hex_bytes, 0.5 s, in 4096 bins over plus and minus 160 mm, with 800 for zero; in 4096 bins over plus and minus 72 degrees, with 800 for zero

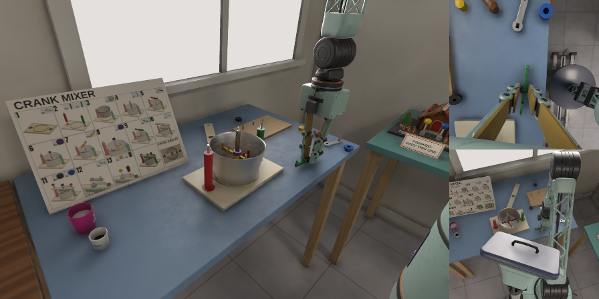R 313 449 742, 0 100 0, 58 0 -81, 23. Base. Camera 488, 2 51 86, 100 -3 0

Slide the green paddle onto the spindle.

53D7163318038037B7EC5800800800
